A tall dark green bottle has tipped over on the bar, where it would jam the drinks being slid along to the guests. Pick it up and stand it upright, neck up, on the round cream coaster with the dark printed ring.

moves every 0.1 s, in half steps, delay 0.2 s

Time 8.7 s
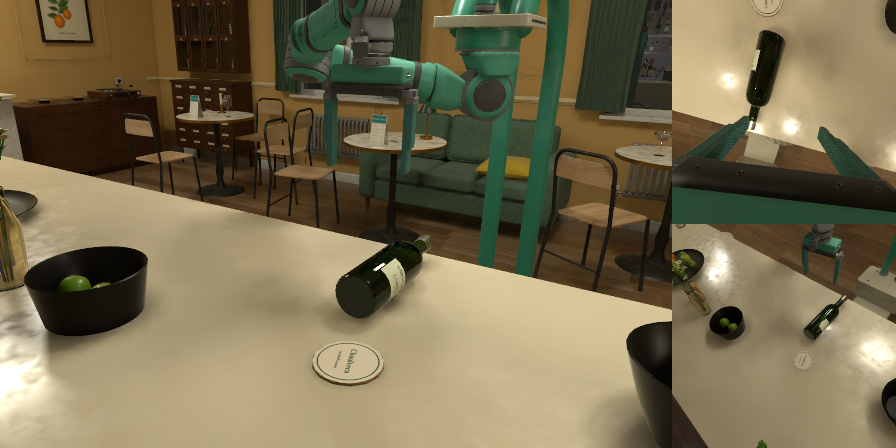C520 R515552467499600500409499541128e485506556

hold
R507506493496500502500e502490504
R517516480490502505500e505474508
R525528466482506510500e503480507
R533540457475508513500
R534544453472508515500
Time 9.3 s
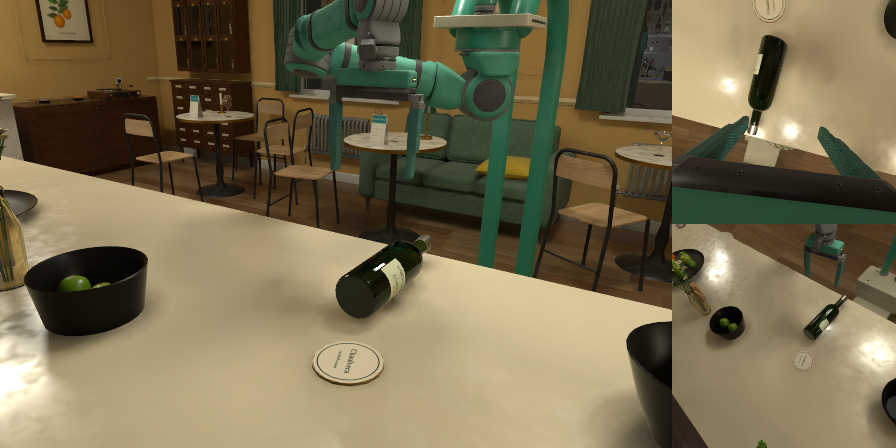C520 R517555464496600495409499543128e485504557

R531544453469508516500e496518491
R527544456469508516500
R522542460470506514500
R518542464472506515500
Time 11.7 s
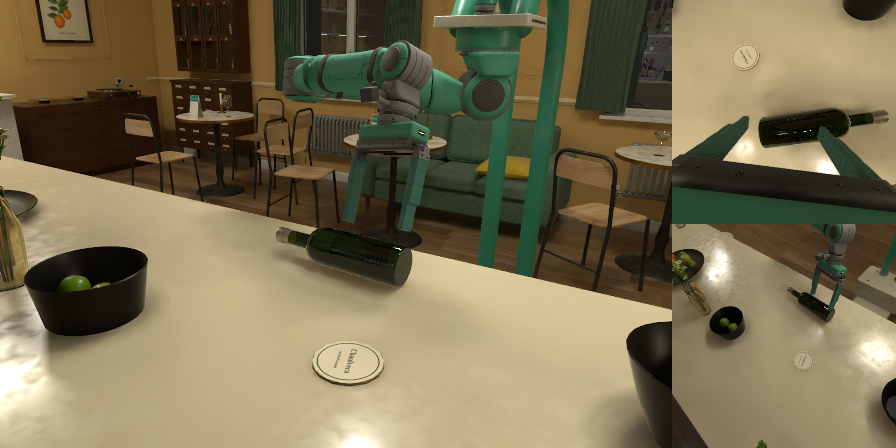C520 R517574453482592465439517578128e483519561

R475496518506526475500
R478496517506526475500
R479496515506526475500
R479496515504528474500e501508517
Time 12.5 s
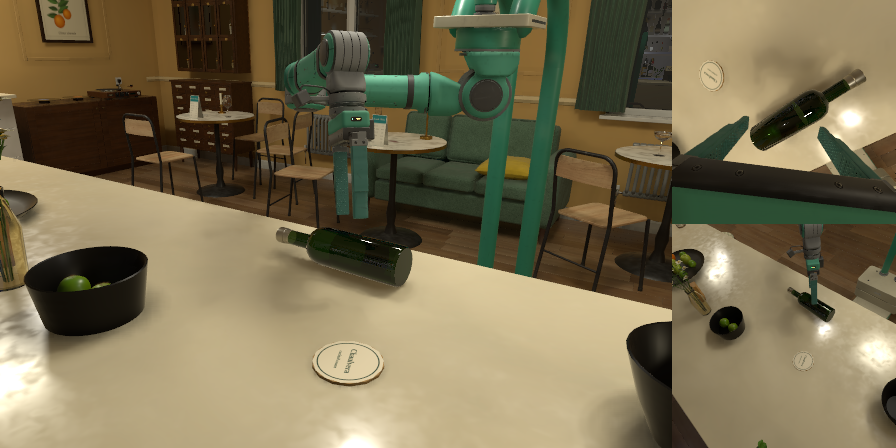C520 R507572460506596474484526595128e483525570

R485500512504526474500
R486500510504526474500
R488502509506526475500e502514513
R491502506506526475500e502512513
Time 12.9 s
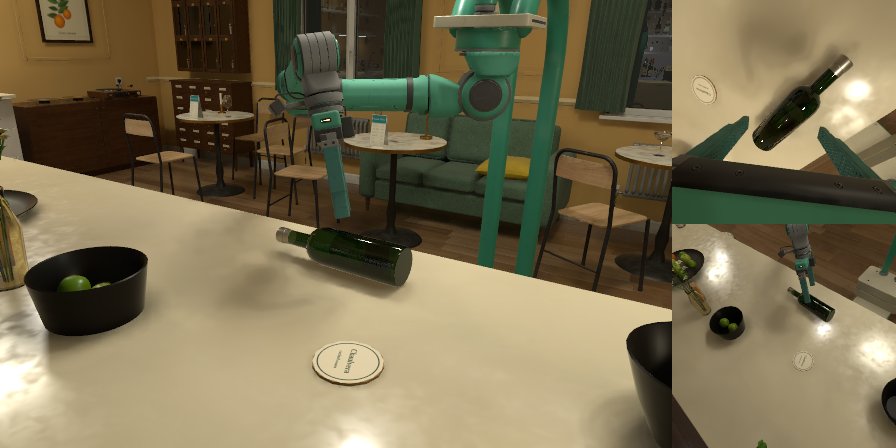C520 R503572463521595475511523597128e483531574

R491502506504526474500e503518514
R492504505504526474500
R495506504506526475500
R497508501506526475500
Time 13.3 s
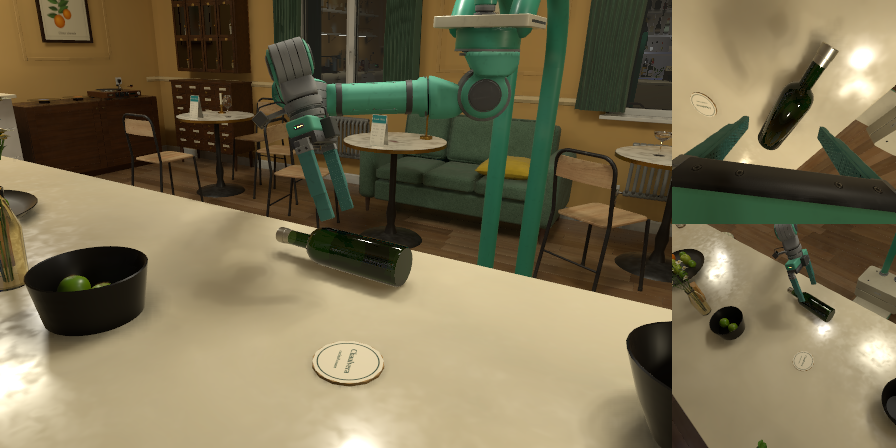C520 R502573464533591474530516594128e483533576

R498510499505526477500
R501510498504524479500
R503510499503520483500
R503510499501514487500e504512509
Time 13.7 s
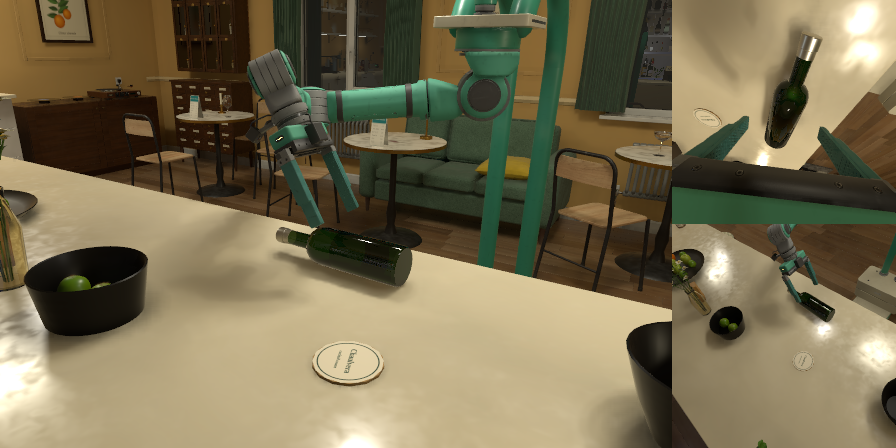C520 R501575464543585470550505587128e484539578

hold
R501502498501502498500
hold
R500500500
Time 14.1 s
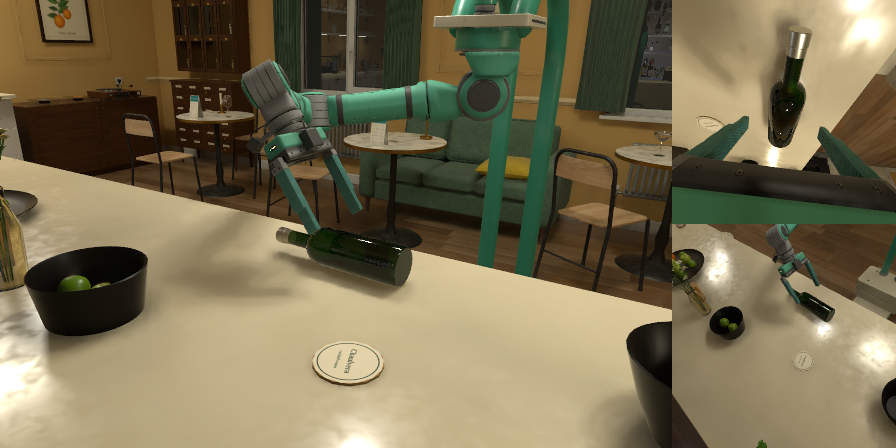C520 R502576464547582467557500582128e485542580

R501502498
R510518492
R521538485
R533554478
R536560475498498499500e506536487
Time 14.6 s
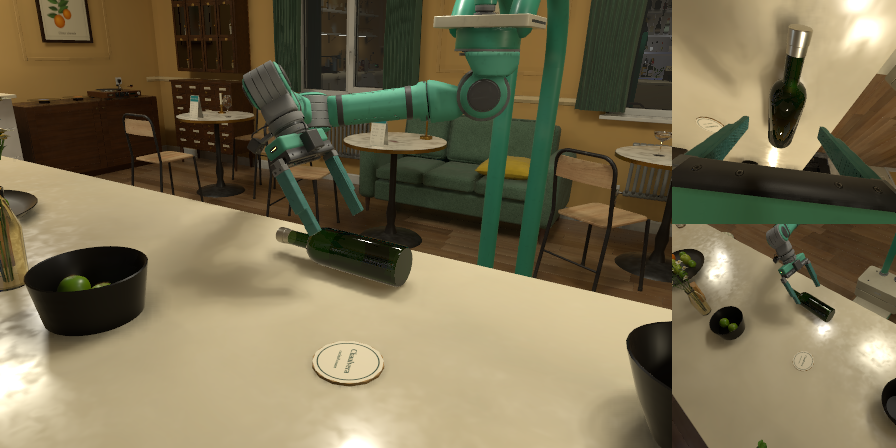C520 R502578464547582468557500582128e485543579

R533558478e505530489
R526546481
R518532485
R512520491
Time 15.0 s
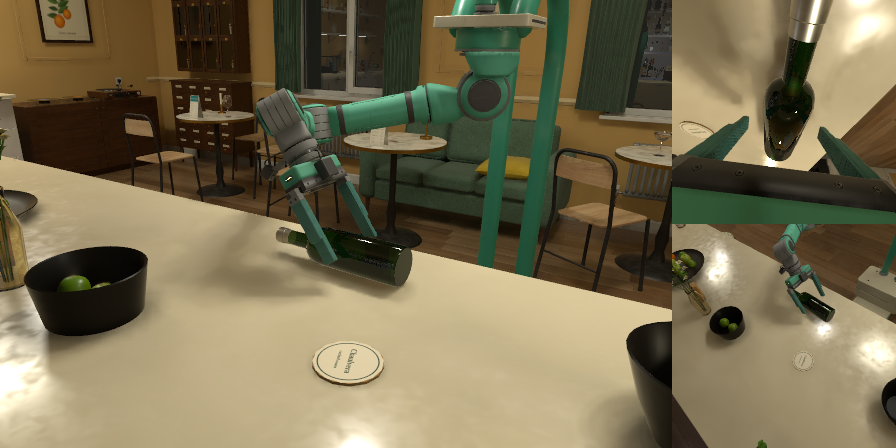C520 R510591458548582468557500582128e486551576

R505510496
hold
R500500500
hold
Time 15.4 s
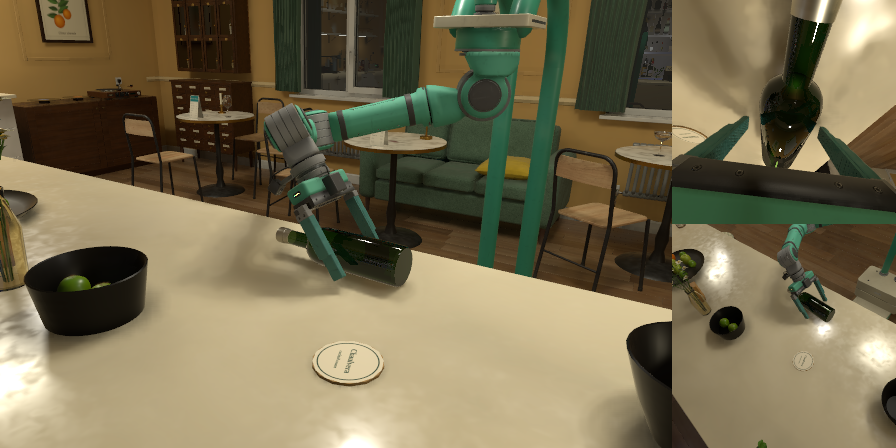C520 R512595457548582467557500582128e486553575

R500500500500500500460
R500500500500500500460
R500500500500500500460
R500498500500500500460
R500498500500500500460
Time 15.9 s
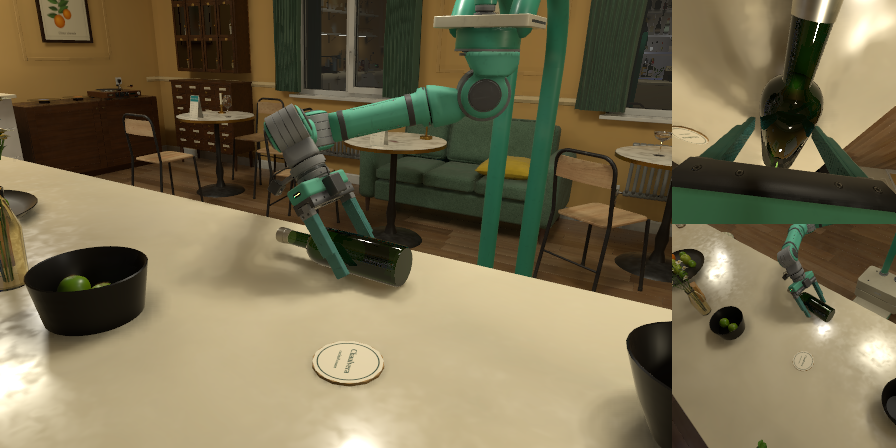C520 R512595457548582467557500582090e486553575

R500498500500500500490
R500496500499500502490
R500484500501500503490
R498466499500498504500
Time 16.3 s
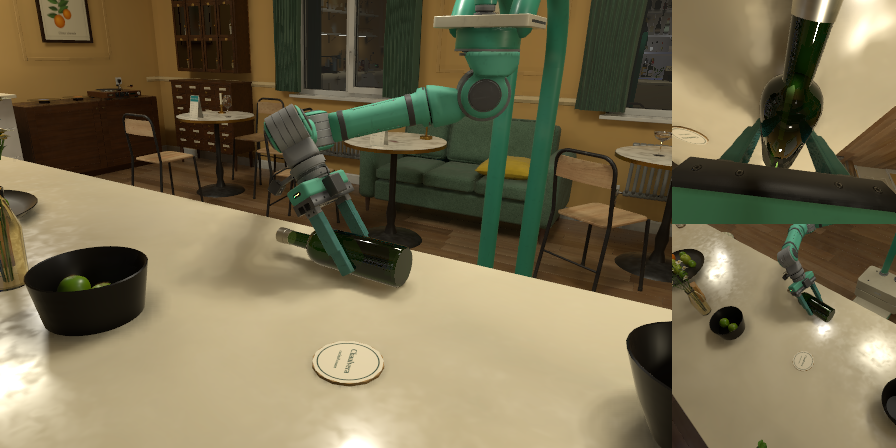C520 R512595457547582467557500582074e486553575

R496446495498490515500
R494432491497484524500e486430477
R492436486498482527500e486426470
R493452484499484525500e490440470
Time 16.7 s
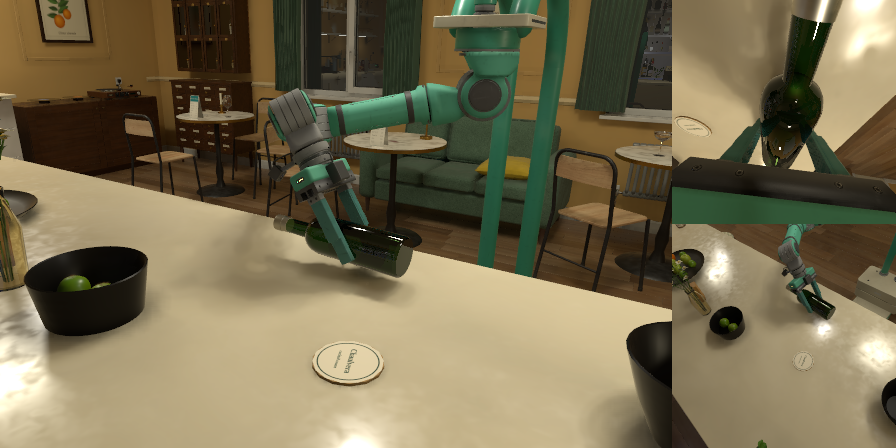C520 R511586455540586469551507586074e484544572

R501472491498490515500e494468482
R499486497499496506500e498488496
R493494503e501498503
Re501500503
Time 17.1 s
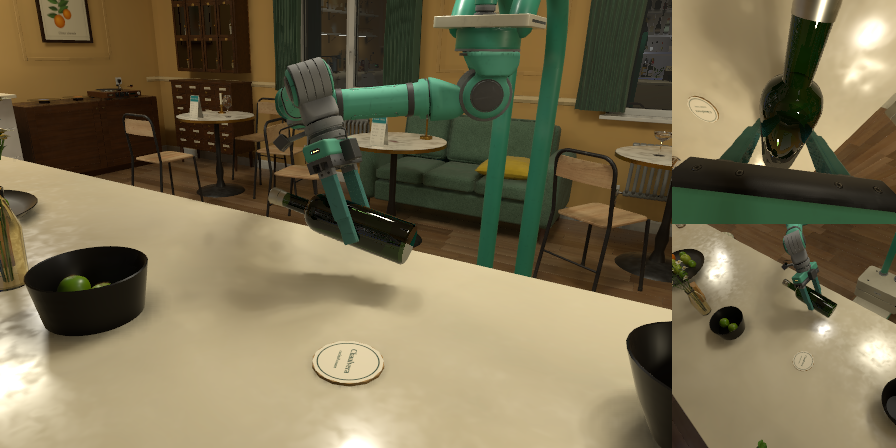C520 R511580453532591472542513590074e483536568

R497494501
R499494497
R499492494499500502500
R498484485499496509500
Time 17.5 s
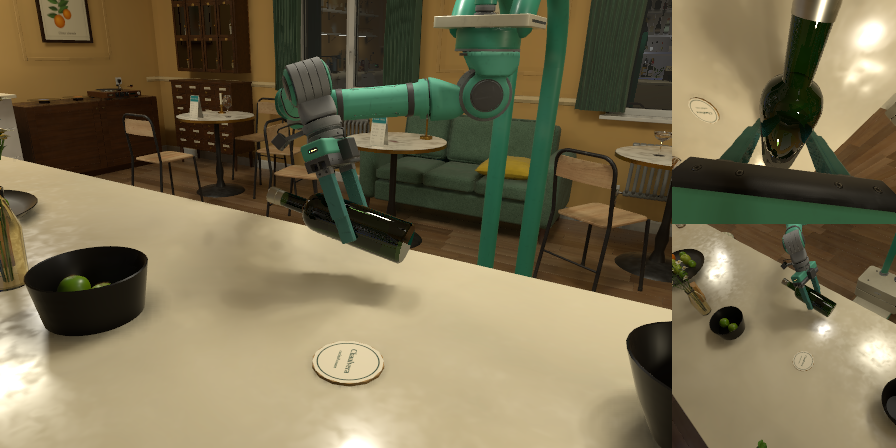C520 R511580454532590472542513590074e483537568

R495474474498490518500
R494472461499484525500e497450451
R492472455497480531500e500446446
R493474451496478533500e503450445
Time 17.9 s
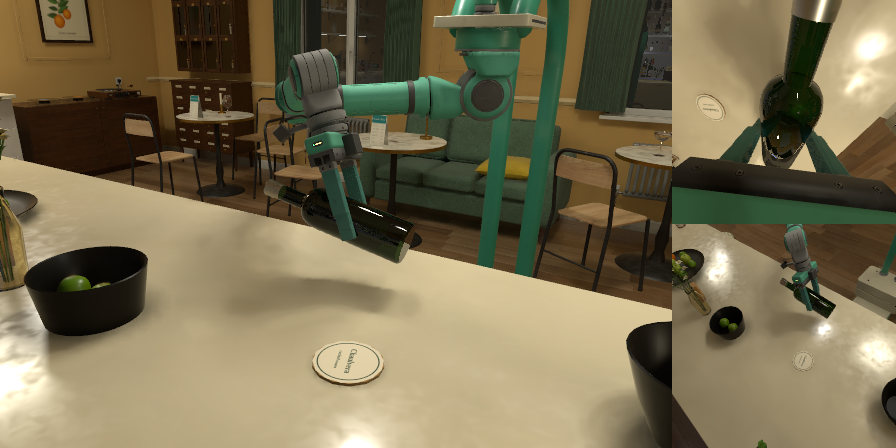C520 R510576448523593473534518592074e483530561

R493476451497480531500e505454447
R491478450497480531500e507456448
R491480450496480533500e510458450
R490482452496480533500e511462452
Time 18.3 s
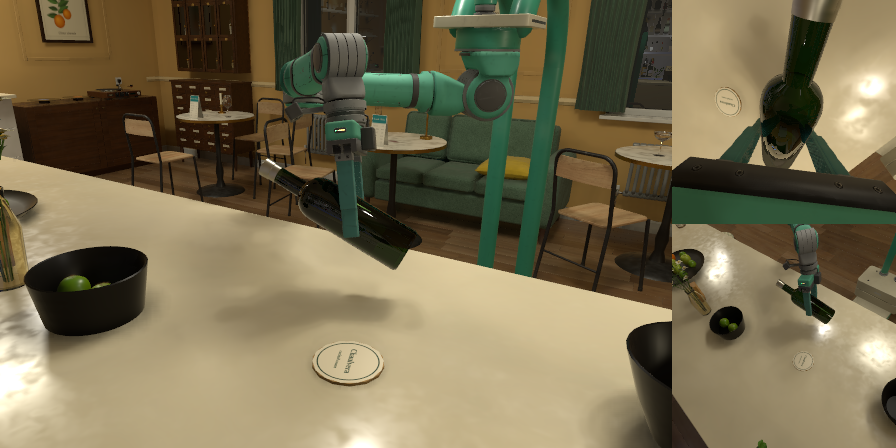C520 R508573438507596474517525595074e483523552

R491484450497480531500e512466454
R489486449497480531500e515468453
R492488448496480533500e514472455
R492488448496480533500e515474457
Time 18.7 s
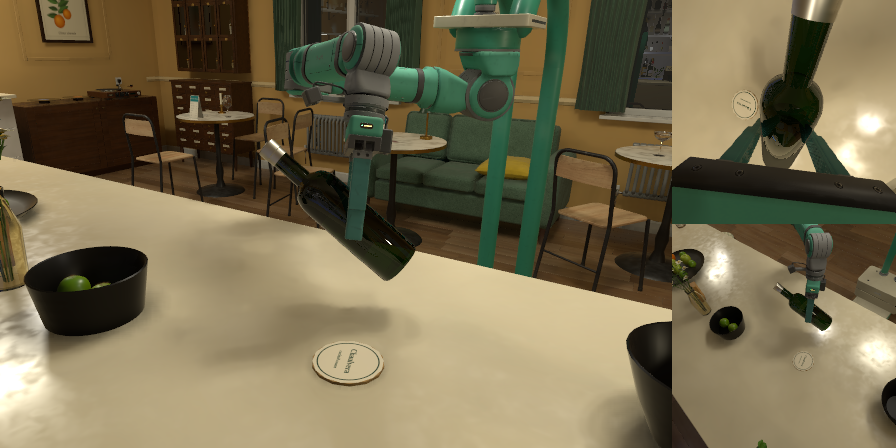C520 R506570428488595471496528596074e486515541

R492490448497480531500e516476458
R492492448497480531500e516480458
R493492446496478533500e517482461
R493494446496478533500e517484461
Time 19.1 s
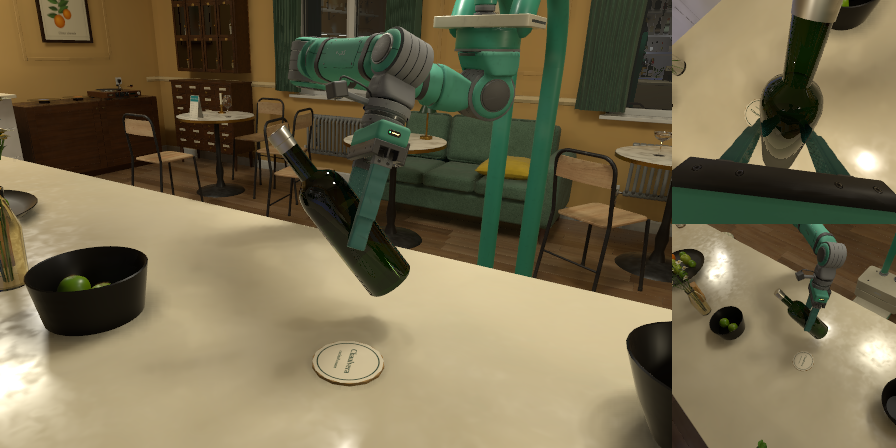C520 R504569416470589466475526593074e489509531

R492494448496480533500e519486462
R493496446497480531500e518490464
R494496445497480531500e518494464
R493496446497480531500e518496464
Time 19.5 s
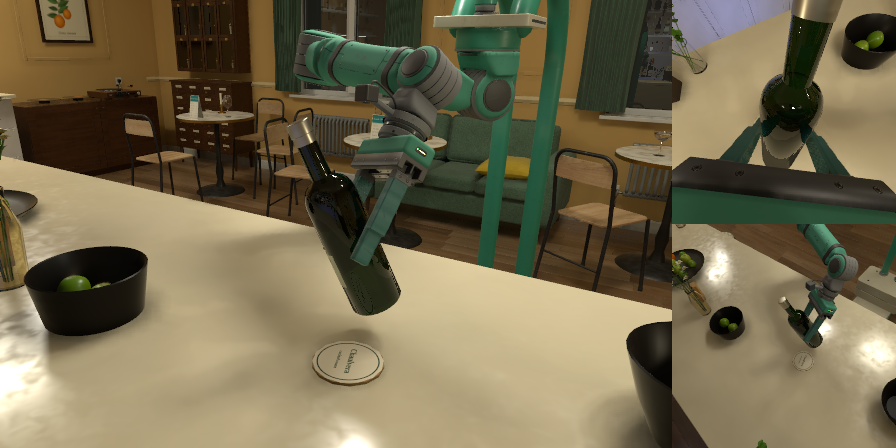C520 R502569403454578458452518586074e494506520

R496498446496480533500e518498467
R496500446497480531500e518500467
R494504449497482528500e516504470
R495510459496486521500
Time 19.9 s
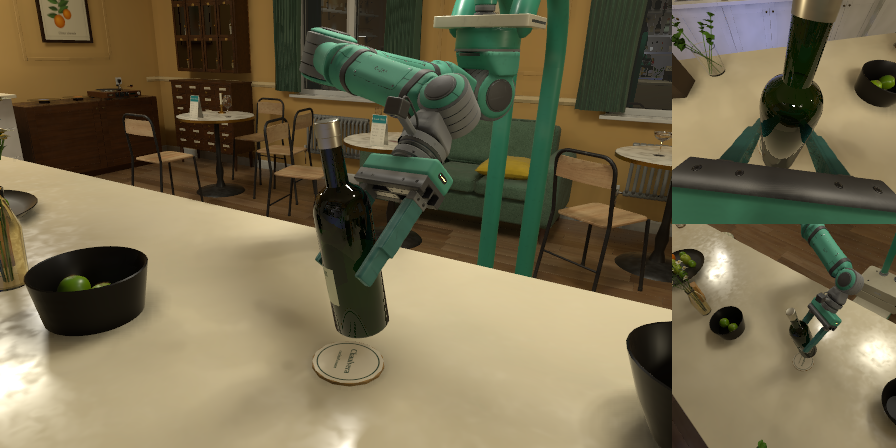C520 R501570392445567450439508579074e497506514

R498516473499490513500
R498510487
R499502497499500502500
hold
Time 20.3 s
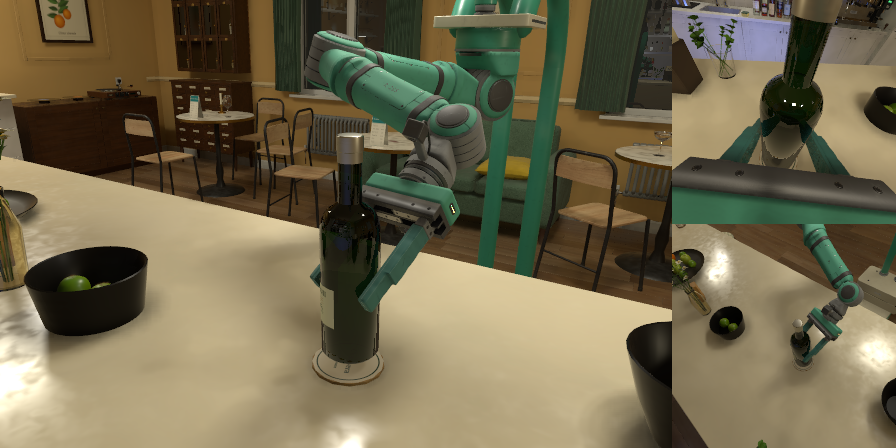C520 R501573384441558444431500572074e500508509

hold
hold
R501500503
R502504504
R501508506501498503500
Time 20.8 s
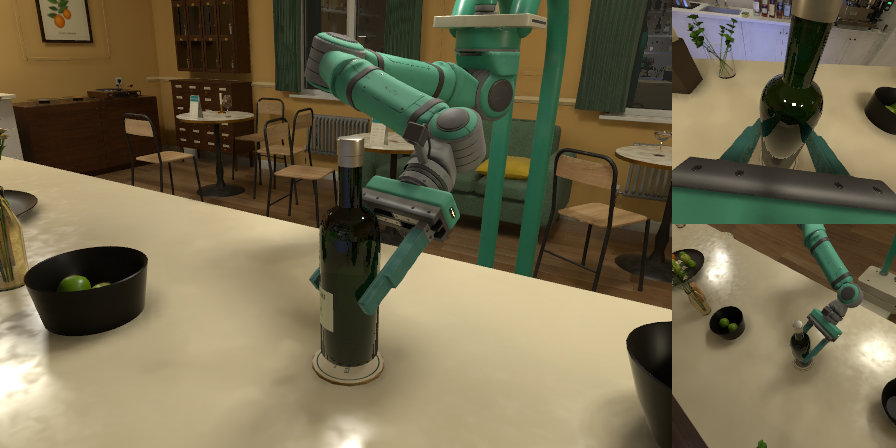C520 R501573384441558444431500573074e500508508

R502508504
R501506503
R502506501
R500506500
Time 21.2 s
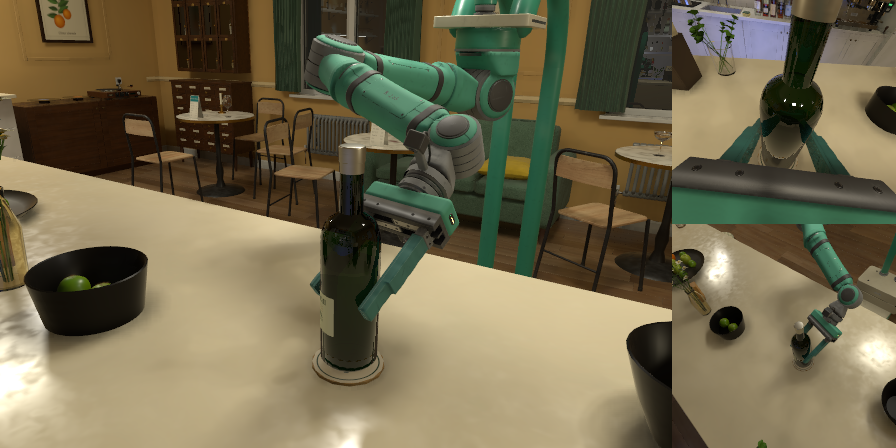C520 R501575385441558443431499572074e500510508

R500506500
R501506503
R501510503
R502496501
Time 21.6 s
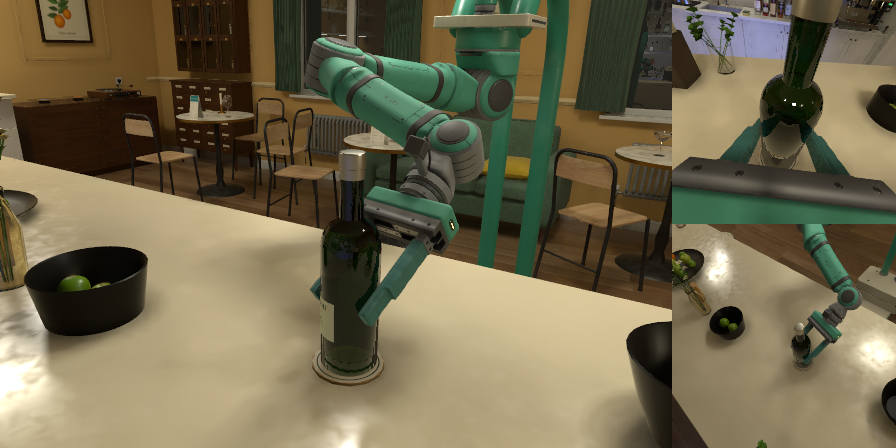C520 R501577385441557443431499572074e500511508

hold
hold
hold
hold
